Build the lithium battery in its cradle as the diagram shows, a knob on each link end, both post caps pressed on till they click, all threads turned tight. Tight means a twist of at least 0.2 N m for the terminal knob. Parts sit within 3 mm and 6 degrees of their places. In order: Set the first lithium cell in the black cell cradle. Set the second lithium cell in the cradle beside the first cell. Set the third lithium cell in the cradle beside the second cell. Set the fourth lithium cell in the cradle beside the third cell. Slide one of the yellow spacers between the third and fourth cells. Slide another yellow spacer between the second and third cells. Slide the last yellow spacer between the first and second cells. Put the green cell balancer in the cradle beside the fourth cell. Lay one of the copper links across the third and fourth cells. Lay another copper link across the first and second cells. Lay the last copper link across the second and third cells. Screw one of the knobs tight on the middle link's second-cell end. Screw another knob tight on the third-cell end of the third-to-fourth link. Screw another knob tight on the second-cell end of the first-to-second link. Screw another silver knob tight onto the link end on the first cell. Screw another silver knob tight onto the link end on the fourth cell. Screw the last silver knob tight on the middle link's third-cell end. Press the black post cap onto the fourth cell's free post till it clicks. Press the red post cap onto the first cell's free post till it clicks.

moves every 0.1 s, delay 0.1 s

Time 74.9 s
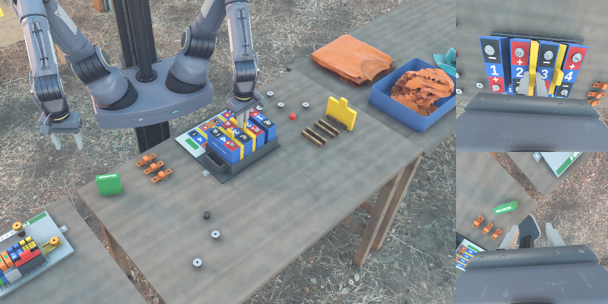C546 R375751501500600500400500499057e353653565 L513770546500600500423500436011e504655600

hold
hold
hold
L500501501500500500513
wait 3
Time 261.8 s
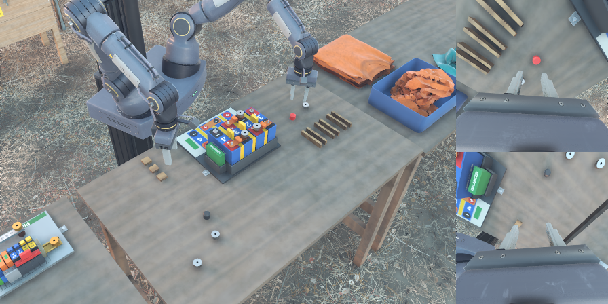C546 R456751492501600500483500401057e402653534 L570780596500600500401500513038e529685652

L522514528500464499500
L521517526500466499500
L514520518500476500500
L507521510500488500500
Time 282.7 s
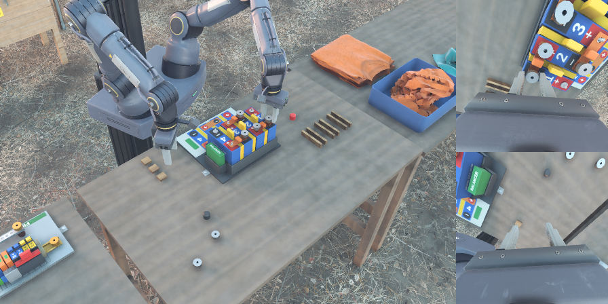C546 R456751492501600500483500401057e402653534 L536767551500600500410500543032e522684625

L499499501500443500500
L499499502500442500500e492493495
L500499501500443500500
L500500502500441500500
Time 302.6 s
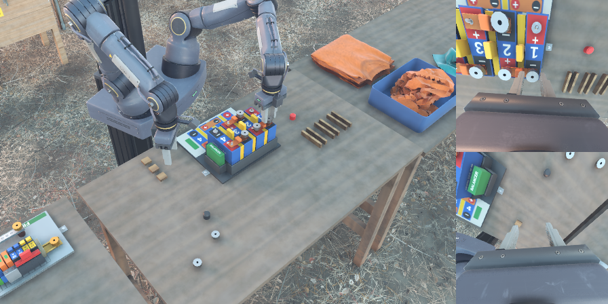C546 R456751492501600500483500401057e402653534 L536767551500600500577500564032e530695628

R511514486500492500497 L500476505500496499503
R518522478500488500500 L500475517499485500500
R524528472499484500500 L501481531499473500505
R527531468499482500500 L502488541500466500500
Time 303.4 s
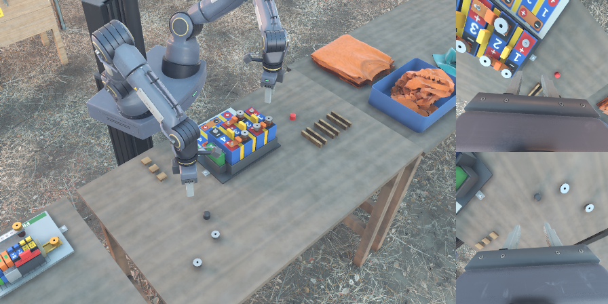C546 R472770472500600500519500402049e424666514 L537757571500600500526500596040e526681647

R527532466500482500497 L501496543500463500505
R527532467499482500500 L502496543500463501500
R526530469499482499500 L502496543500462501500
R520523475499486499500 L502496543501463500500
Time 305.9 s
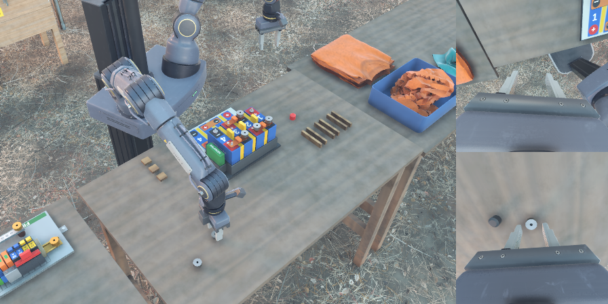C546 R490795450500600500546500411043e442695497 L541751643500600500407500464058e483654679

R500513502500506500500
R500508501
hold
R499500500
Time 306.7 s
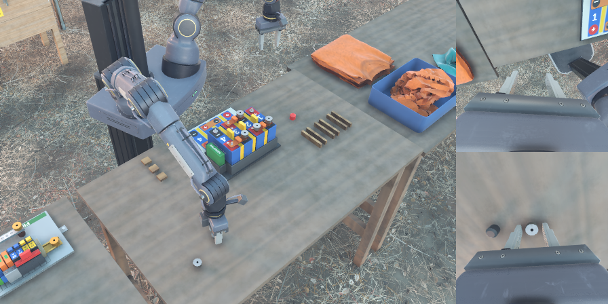C546 R490800450500600500536500407042e443697496 L541751643500600500407500464058e483654679

R500499500500500500472
hold
hold
R499499501
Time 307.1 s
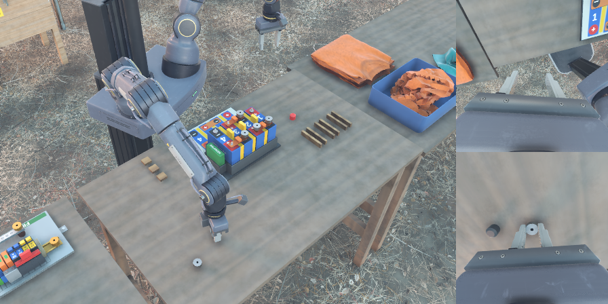C546 R490800450500600500536500407025e443697496 L541751643500600500407500464058e483654679

hold
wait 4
R499488502500499500500
R500477505500496500500
R503470516499486500500
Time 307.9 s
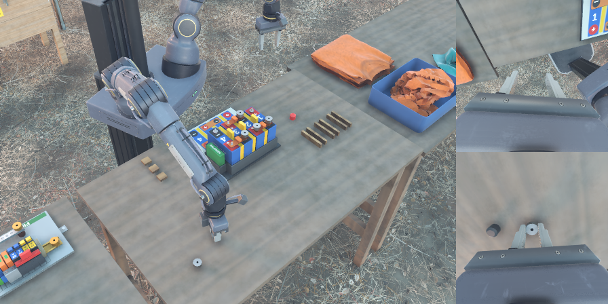C546 R490798451500600500536500407025e443696497 L541751642500600500407500464058e483654679

R504471528500475500500
R505473536500468500500
R506477539500465500500
R506480540500464500500
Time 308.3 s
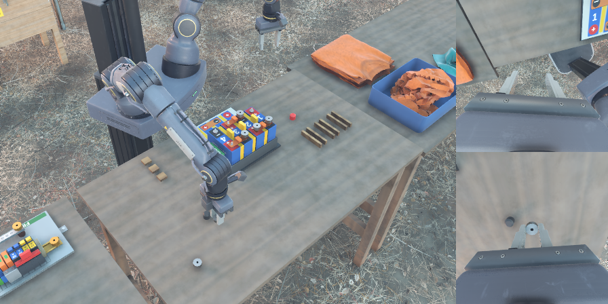C546 R492787460500600500563500423025e439685501 L541751643500600500407500464058e483654679

R506480539500464500500
R506480539500464500500
R506480538500466500500
R507480540501465500500
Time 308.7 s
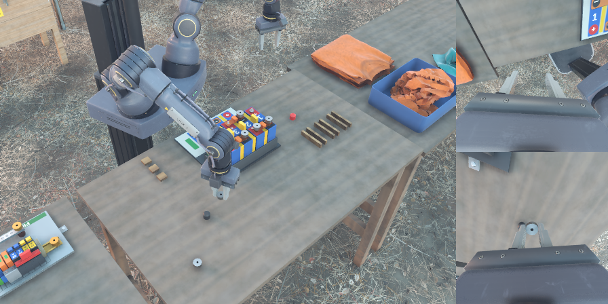C546 R494779476500600499593499464025e435677506 L541751643500600500407500464058e483654679

R506480539500465501500
R505481538500465501500
R506480539500465500500
R506480539501465500500
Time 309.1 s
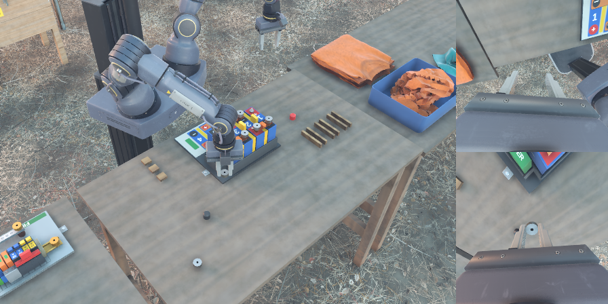C546 R497770493500600499599500515025e433671511 L541751643500600500407500464058e483654679

R506480539501465500500
R506481538500465500500
R505481538500465500500
R506482539500465500500
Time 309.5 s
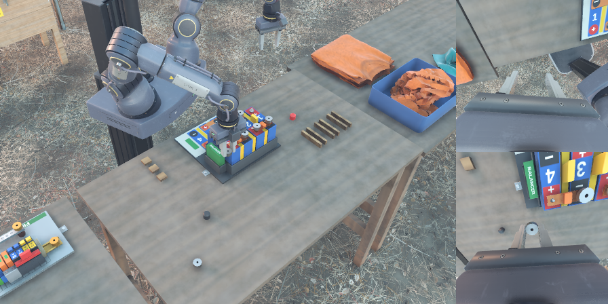C546 R500762509500600500579500562025e431667514 L541751643500600500407500464058e483654679

R505487534500468500500
R503500524500478500500
R501511514501488500500
R500511506501495500500
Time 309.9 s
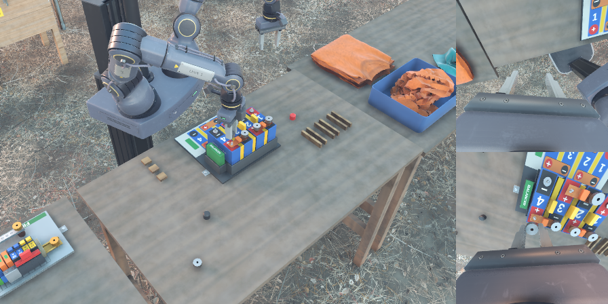C546 R503758523500600499544501590025e432666516 L541751643500600500407500464058e483654679

hold
hold
hold
hold
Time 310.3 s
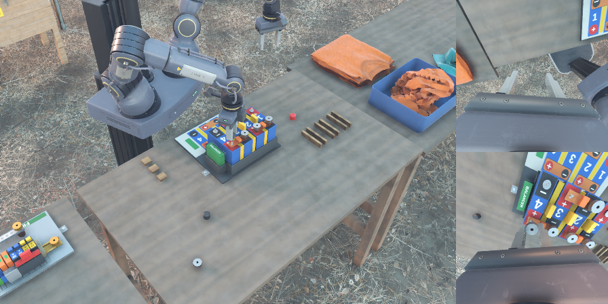C546 R503761524500600500540500592025e433667515 L541751643500600500407500464058e483654679

hold
R499499499
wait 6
R500505500
R500510500
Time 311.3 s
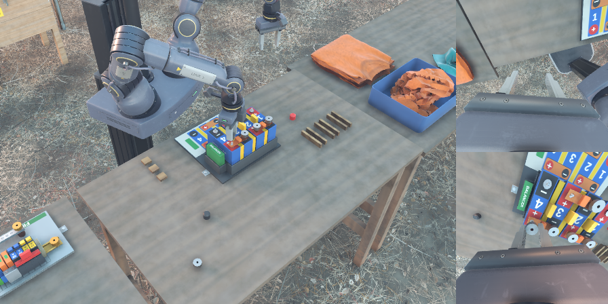C546 R503761524500600500540500592025e433667515 L541751643500600500407500464058e483654679

R500510500
R500506500
R499505500
R499505500
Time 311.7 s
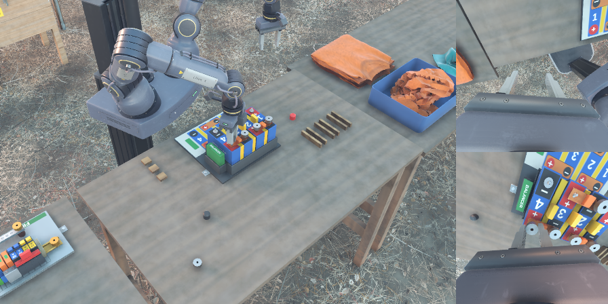C546 R503765524500600500540500592025e435669515 L541751643500600500407500464058e483654679

R499504500
R499504500
hold
hold
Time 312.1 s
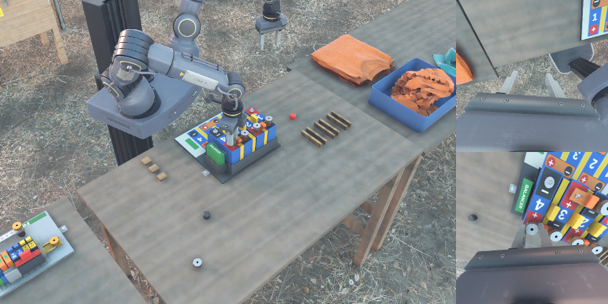C546 R503767524500600500540500592024e436670514 L541751643500600500407500464058e483654679

R499501500500524500500
R499501500500547500500
R499501500500557500500
R499501500500558500500
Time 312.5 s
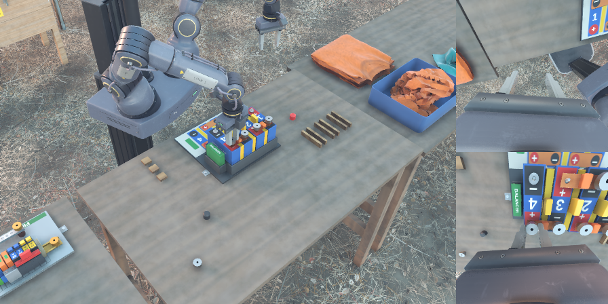C546 R503767524500600500574500568024e436668516 L541751643500600500407500464058e483654679

R499501500500559500500
R499501500500558500500
R499501500500559500500
R499501500500560499500
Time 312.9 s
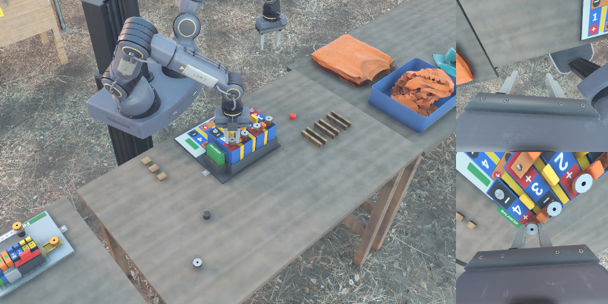C546 R503767523500600500600500490024e438665521 L541751643500600500407500464058e483654679

R499501500500558499500
R500501500500559500500
R500501500500559500500
R500500500500559499500
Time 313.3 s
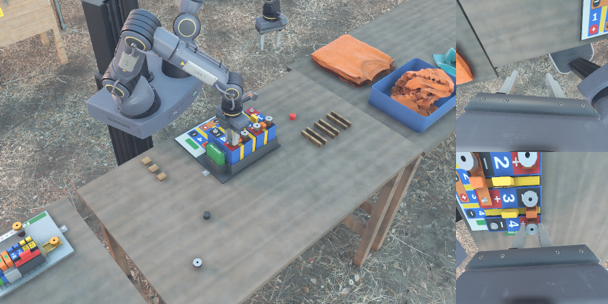C546 R503767524500600500560500420024e439663527 L541751643500600500407500464058e483654679

R500500500500559499500
R500500500500558499500
R500500500500559499500 L499499500
R500500499500559499500
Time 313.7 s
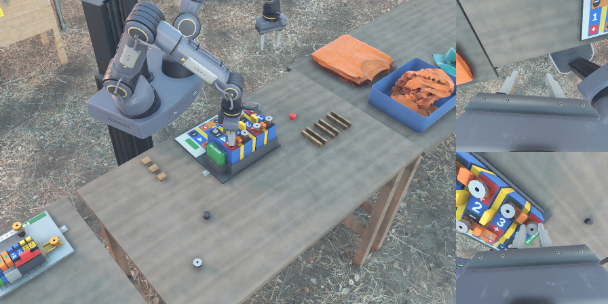C546 R503767524500600500479500402024e441660533 L541751643500600500407500464058e483654679

R500500499500558499500
R500500499500559499500
R500500499500558499500
R500500499500557499500
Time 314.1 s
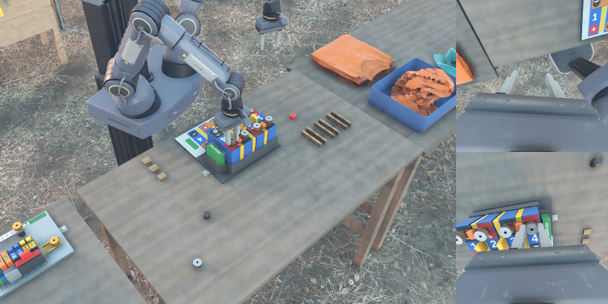C546 R503767524500600500413500450024e444659539 L541751643500600500407500464058e483654679

R500500499500558499500
R500500499500558499500
R499500499499559499500
R499500498499557499500
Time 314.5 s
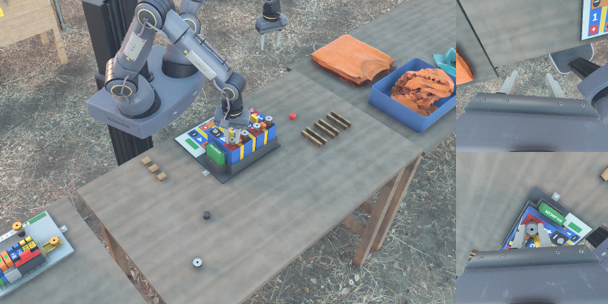C546 R503767524500600500405500530024e447658546 L541751643500600500407500464058e483654679

R499500498500547499500
R499500499500534499510
R499500499499518499508
R499500499499507500500
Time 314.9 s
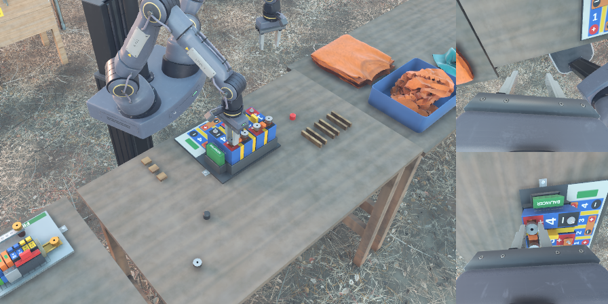C546 R503767524500600500439500579024e450659553 L541751643500600500407500464058e483654679

hold
hold
hold
hold
hold
